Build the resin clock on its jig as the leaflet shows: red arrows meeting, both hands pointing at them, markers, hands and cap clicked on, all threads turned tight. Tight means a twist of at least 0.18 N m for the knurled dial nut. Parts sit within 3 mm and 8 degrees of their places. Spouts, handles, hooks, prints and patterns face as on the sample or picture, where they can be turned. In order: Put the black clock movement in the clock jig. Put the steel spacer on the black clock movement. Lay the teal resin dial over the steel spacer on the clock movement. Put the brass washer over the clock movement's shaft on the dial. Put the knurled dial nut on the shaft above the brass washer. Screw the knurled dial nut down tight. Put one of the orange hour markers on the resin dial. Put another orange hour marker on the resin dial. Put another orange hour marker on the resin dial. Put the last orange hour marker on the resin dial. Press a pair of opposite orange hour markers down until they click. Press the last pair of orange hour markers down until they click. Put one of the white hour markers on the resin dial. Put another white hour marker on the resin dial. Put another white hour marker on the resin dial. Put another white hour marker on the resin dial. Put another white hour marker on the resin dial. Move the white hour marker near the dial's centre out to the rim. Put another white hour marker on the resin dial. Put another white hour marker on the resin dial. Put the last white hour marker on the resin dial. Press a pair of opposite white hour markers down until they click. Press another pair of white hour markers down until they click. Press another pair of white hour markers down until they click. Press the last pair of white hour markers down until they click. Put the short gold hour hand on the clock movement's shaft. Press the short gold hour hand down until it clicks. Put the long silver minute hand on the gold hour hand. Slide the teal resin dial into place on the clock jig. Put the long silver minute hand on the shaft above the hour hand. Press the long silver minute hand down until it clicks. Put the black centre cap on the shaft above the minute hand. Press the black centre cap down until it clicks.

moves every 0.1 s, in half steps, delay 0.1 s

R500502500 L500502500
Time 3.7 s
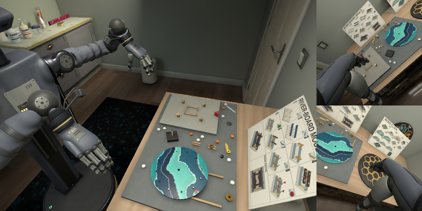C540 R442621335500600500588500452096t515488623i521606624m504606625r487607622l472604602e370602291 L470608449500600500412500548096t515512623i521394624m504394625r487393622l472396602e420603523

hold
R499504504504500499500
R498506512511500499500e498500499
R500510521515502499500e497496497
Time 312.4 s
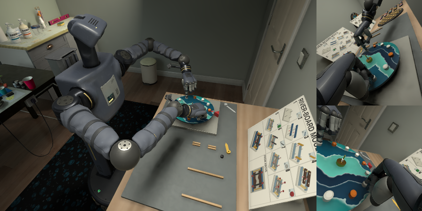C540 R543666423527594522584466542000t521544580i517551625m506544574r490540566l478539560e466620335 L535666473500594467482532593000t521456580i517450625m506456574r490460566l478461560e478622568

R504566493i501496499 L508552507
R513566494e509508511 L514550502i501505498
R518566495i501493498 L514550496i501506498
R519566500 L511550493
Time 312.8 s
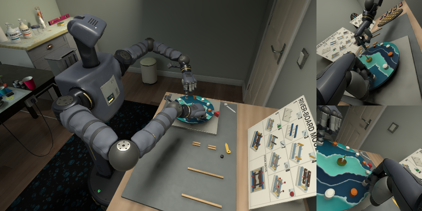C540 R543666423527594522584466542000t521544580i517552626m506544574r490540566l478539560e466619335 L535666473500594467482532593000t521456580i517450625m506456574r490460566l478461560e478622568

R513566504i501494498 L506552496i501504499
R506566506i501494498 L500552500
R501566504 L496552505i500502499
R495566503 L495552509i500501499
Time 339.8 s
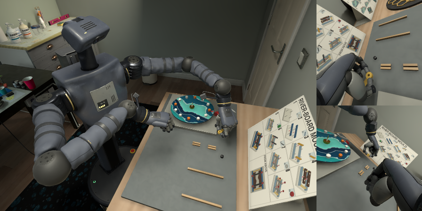C540 R502652392529595508596471501000t521544580i517547624m506544574r490540566l478539560e417610322 L564668396490599497479501598006t518468606i518440608m506455563r490457556l478458551e536626496

L478498543502538501500
L478496543502538501500
L478496541500538500500
L478496541500538500500
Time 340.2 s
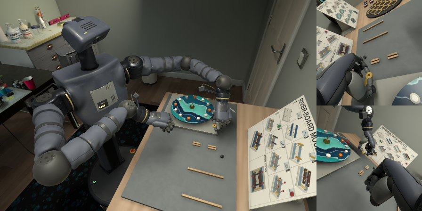C540 R502652392529595508596471501000t521544580i517547624m506544574r490540566l478539560e417610322 L559667406490599501511500599006t518468606i518440608m506455563r490457556l478458551e534626502

L478496541500538500500
L478496541500538500500
L478496541502538501500
L478496543502538501500
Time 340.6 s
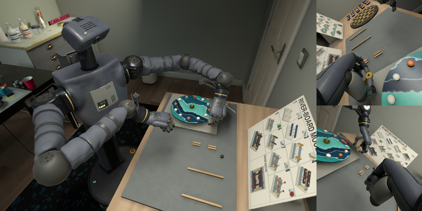C540 R502652392529595508596471501000t521544580i517547624m506544574r490540566l478539560e417610322 L556666414491600503535500594006t518468606i518440608m506455563r490457556l478458551e534626504

L478496543500538500500
L478496541500538500500e501498496
L478496541502538501500e505492491
L478496541502536501500e502500492
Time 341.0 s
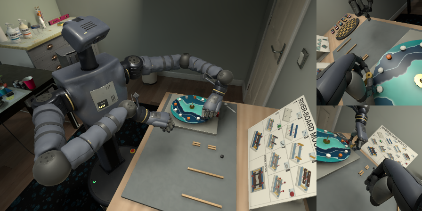C540 R502652392529595508596471501000t521544580i517547624m506544574r490540566l478539560e417611322 L551664424492600506562500578006t518468606i518440608m506455563r490457556l478458551e533625507

L478496541499536502500e502502494
L478498543499538502500t499497498
L478496543502538501500
L473494550502532501500
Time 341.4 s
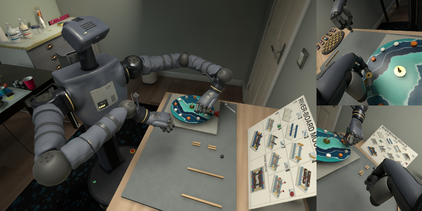C540 R502652392529595508596471501000t521544580i517547624m506544574r490540566l478539560e417610322 L547663432494599508581500558006t517468606i518440608m506455563r490457556l478458551e532624509

L466492567500524500500
L464492572500514500500
L470494562
L480498538
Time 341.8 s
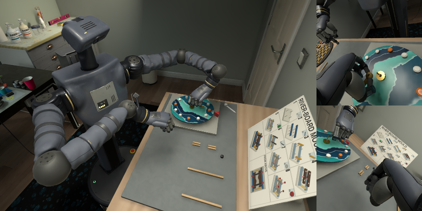C540 R502652392529595508596471501000t521544580i517547624m506544574r490540566l478539560e417610322 L541662445495600509588500548006t517468606i518440608m506455563r490457556l478458551e528622517

L491500516
hold
hold
hold
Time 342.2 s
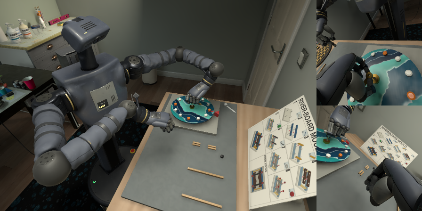C540 R502652392529595508596471501000t521544580i517547624m506544574r490540566l478539560e417610322 L539662448495599509588500548006t517468606i518440608m506455563r490457556l478458551e525620521

L497502501500494500500
L498502499500488500500
L498504499500486500500
L497504501501486498500
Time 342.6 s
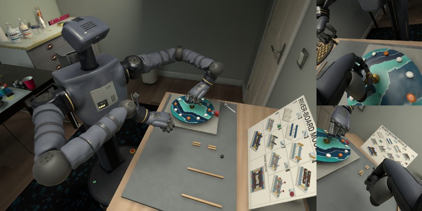C540 R502652392529595508596471501000t521544580i517547624m506544574r490540566l478539560e417610322 L540662447494599509584500554006t517468606i518440608m506455563r490457556l478458551e525620522

L497504501501480498500
L497506503500474500500
L497510503498474499500
L497514503498478499500
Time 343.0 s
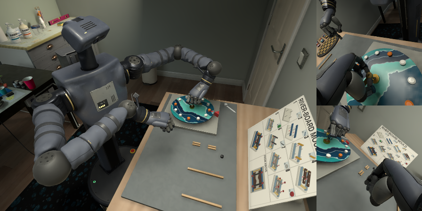C540 R502652392529595508596471501000t521544580i517547624m506544574r490540566l478539560e417610322 L539663448493599508574500567006t517468606i518440608m506455563r490457556l478458551e522618526

L497516501500486500500
L500516500
L498512499
L497506501
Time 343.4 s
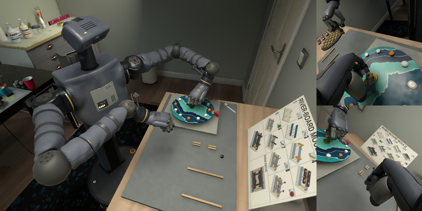C540 R502652392529595508596471501000t521544580i517547624m506544574r490540566l478539560e417610322 L539666447492599508570500572006t517468606i518440608m506455563r490457556l478458551e521618528

hold
hold
L497506501
L497512501
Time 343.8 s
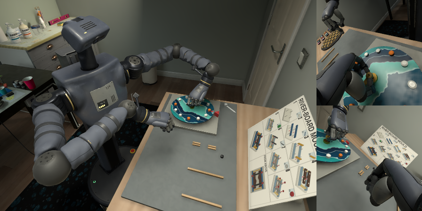C540 R502652392529595508596471501000t521544580i517547624m506544574r490540566l478539560e417610322 L539666448493599507570500572006t517468606i518440608m506455563r490457556l478458551e521618528

L497516501
L497516501
hold
hold
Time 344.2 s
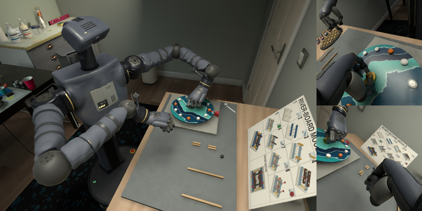C540 R502652392529595508596471501000t521544580i517547624m506544574r490540566l478539560e417610322 L539669447493599507570500572006t517468606i518440608m506455563r490457556l478458551e521618528

hold
Lt499498499i501505498
Lt500499499i501502499
Lt500501500i500499500
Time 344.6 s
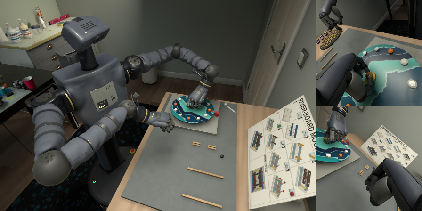C540 R502652392529595508596471501000t521544580i517547624m506544574r490540566l478539560e417610322 L539669447493599507570500572006t517468606i518440608m506455563r490457556l478458551e521618528

Lt500503500i499498500
Lt500504501i499497500
Lt500503500
Lt500501500i500498500m500501502r500501502l500501501
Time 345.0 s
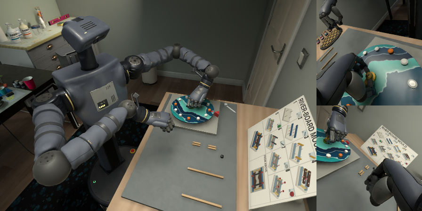C540 R502652392529595508596471501000t521544580i517547624m506544574r490540566l478539560e417610322 L539669447493599507570500572011t517472607i518437608m506455563r490457556l478458551e521618528

L499502504m500501506r500502504l500502504
L499500504t500499500m500502507r501503505l501503504
L497488501495500503500m500501507r500501506l501501505
L498478499492500506500t500496500i500505500m500500506r500501507l501501506
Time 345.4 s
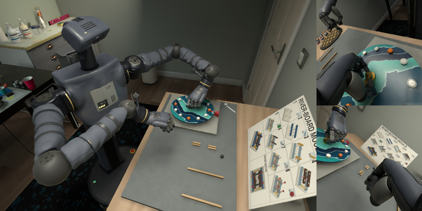C540 R502652392529595508596471501000t521544580i517547624m506544574r490540566l478539560e417610322 L539669448492599507570500572011t517471607i518436608m506457569r490459560l478461554e521618528

L499482502t500495500
Li501505500
L497498501i501505500
Lt500498500
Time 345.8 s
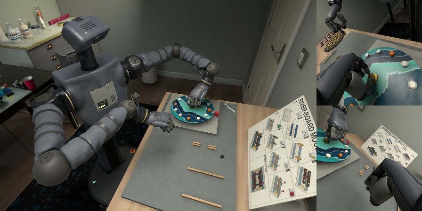C540 R502652392529595508596471501000t521544580i517547624m506544574r490540566l478539560e417610322 L539665447490599504570504572003t517466607i519441608m506456574r490460566l479461560e520618528

Lt500498500
Lt501497500
Lt501497500
Lt500500499i500502499
Lt500499498i500504498m500500498r500500498l500499498
Lt500500499i500501499m500500501r500500499l501500500
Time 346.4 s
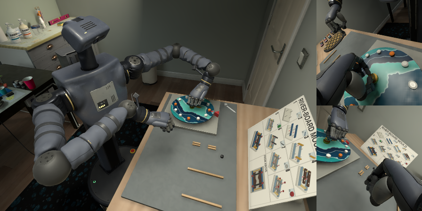C540 R502652392529595508596471501000t521544580i517547624m506544574r490540566l478539560e417610322 L539665447490599504570504572000t518463606i519445608m506456574r490460566l479461560e520618528

Lt500497499i500502499m500500499l500500499
Lt501495499i501504498m500500497r500500497l500500498
Lt501495498l501500497
L497504503499498502500t501495498i501505498m500500497r500500497l501499497
L497508503t500497499i500504499m500500497r500500497l501499498
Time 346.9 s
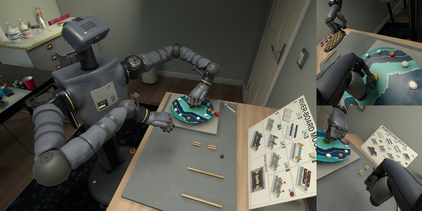C540 R502652392529595508596471501000t521544580i517547624m506544574r490540566l478539560e417610322 L539665447489599504569505572000t518461605i519447607m507456570r490460562l479461556e520618528

L497510503t500498499i500502499m500500497l500500498
L497514503t500499500m500500497r500499497l500500498
L499520502i500501500r500499499l500499499
L499524502t500500501m500500501l500499500
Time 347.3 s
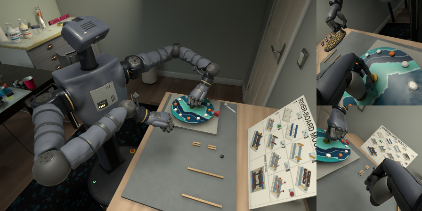C540 R502652392529595508596470501000t521544580i517547624m506544574r490540566l478539560e417610322 L539667447489599503569505572000t518461605i519447606m507456567r490459559l479460554e520618528

L499530504t500498500i500502500m500500501
L499534504t501496500i501504499m500499499r500499499l500500499
L499534504t501495500m500500497r500499498l500499498
Lm500500497
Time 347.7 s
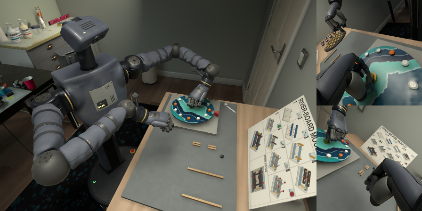C540 R501652392530595508595470501000t521544580i517547624m506544574r490540566l478539560e417610322 L539668447490599503569505572000t518461603i520446605m507456566r490458559l478459553e520618528

Li500505500m500500497r500499498l500499498
Lm500499498
L499528504r499499498
L499518504
L499506504
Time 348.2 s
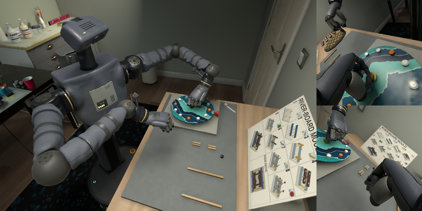C540 R501652392530595508595470501000t521544580i517547624m506544574r490540566l478539560e417611322 L539668447489599503569505572000t518461603i519446605m507455563r490457556l478458551e520618528

L499500504
L499494504t501495499
L497486503
L497480503t500498499i501504498
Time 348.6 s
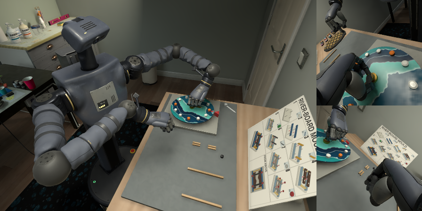C540 R502652392529595508596471501000t521544580i517547624m506544574r490540566l478539560e417610322 L539666447489599504569505572000t518461605i519446608m507455563r489457556l478458551e520618528

L497476503t500499499i500502498m500500501r500500501
L499476502i500502499l501500501
L511480506500498500500t500499500i500501500r500500501l500500501
L527488509500496500500t501500500i500499500m500500499r500500499l500500499
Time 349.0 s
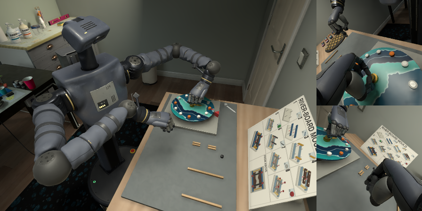C540 R502652392529595508596471501000t521544580i517547624m506544574r490540566l478539560e417610322 L540662448489599504569505572000t517462606i519446608m507455564r490457557l478458552e520618528

L553502517501488498500t500501499i500498499m500500499l500500499
L576516525503482499500t500503499i499496499m500501500r500500499l500501500
L588526528503480499500t499512500i498487500m500501505r500501502l500500503
L591530529503478499500t500511502m500500506r500502507l500501504
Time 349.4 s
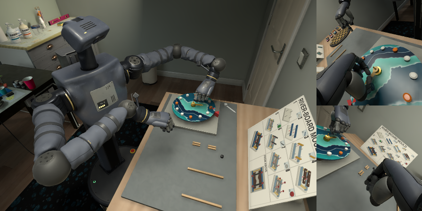C540 R502652392529595508596470501000t521544580i517547624m506544574r490540566l478539560e417610322 L550662451489599503563504578000t518463605i519444607m507455563r490458556l478458551e522618527

L591530531503478499500t500509502i499491500m500499507r500500505l502503504e527514462
L591530531503478497500t500503500m500500506r500500503l501502505
L591528529503478497500m499501505r500500502l500500503
L589530529503478497500r500500502l500500503
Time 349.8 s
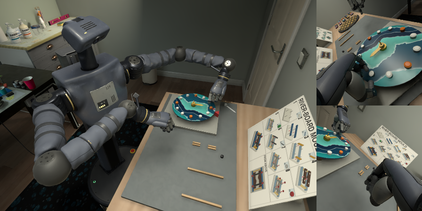C540 R502652392529595508596470501000t521544580i517547624m506544574r490540566l478539560e417610322 L573668458489599503548502588016t517474607i517432608m507456572r490459562l478461557e527622519

L588532526503478497500r500500502
L580534526503482497500m500500501r500500502
L557534518501490498500l501500501
L532528510501496498500
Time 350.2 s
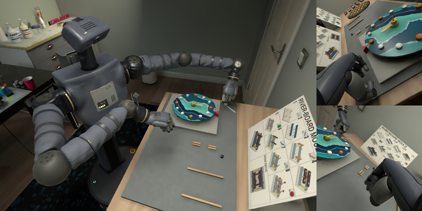C540 R502652392529595508596471501000t521544580i517547624m506544574r490540566l478539560e417610322 L591675463489599503535501594015t517474606i517432608m506457574r490459564l478461559e533626506

L513516506r500501501
hold
hold
hold
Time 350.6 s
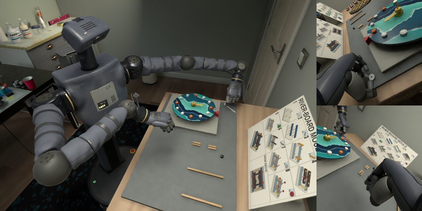C540 R502652392529595508596471501000t521544580i517547624m506544574r490540566l478539560e417610322 L594678464489599503534501594015t517474606i517432608m506457574r490460566l479461560e534626503

hold
hold
L494502500
L492500499
L494500500
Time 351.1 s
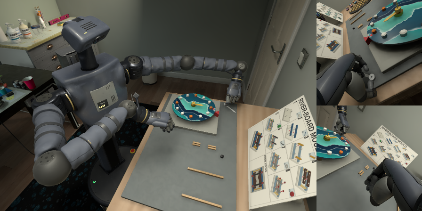C540 R502652392529595508596471501000t521544580i517547624m506544574r490540566l478539560e417610322 L594678464490599503534500594015t517474606i517432608m506457574r490460566l479461560e534626503

hold
hold
hold
L496512499
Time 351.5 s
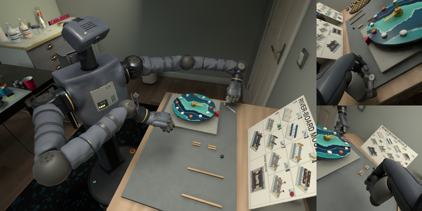C540 R502652392529595508596471501000t521544580i517547624m506544574r490540566l478539560e417610322 L594678464490599503534500594015t517474606i517432608m506457574r490460566l479461560e534626503

L497522497
L496526499501502498500
L496522499
L494518500
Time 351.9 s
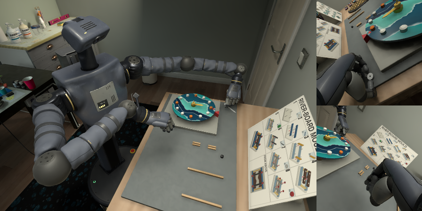C540 R502652392529595508596471501000t521544580i517547624m506544574r490540566l478539560e417610322 L595682463490599504535500594015t517474606i517432608m506457574r490460566l479461560e534628502

L494512500
hold
L496504501
hold
hold
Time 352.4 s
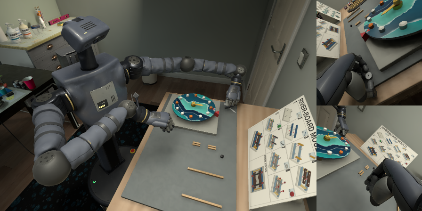C540 R502652392529595508596470501000t521544580i517547624m506544574r490540566l478539560e417610322 L594684463490599504535500594015t517474606i517432607m506457574r490460566l479461560e534629502

Lt500495501i500505501
hold
Lt500496500
Lt500498500i501505500
Li501505500
